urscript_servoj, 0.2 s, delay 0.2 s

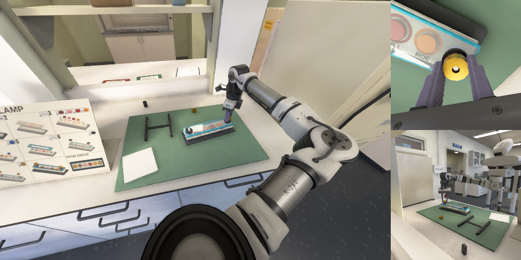R joints 60 99 -85 88 -81 96 -32, 778 -142 81, 0 0 -100, 88 -47 0, 29. Torso joints 625. Base. Head 3 46. Camera 251 4 518, 70 3 -71, 5 -100 0
servoj([1.0403, 1.7250, -1.4762, 1.5423, -1.4154, 1.6691, -0.5601])
rq_move(188)
set_torso([0.625])
set_base([0.000, 0.000, 0.0000])
set_head([0.0474, 0.7952])

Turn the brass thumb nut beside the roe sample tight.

servoj([1.0418, 1.7741, -1.5260, 1.5449, -1.3729, 1.6236, 0.4246])
rq_move(209)
set_base([0.000, 0.000, -0.0001])
set_head([0.0500, 0.7949])
